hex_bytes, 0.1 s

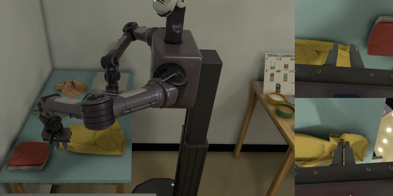R -155 911 1152, -1 94 -34, 100 -1 -5, 3. L -343 871 857, 1 97 26, -100 0 4, 24. Base. Camera 1868, 2 57 82, 100 -4 0

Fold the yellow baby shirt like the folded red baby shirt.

7AC8047DB8118827FBFF7800800800800800800C77800800800
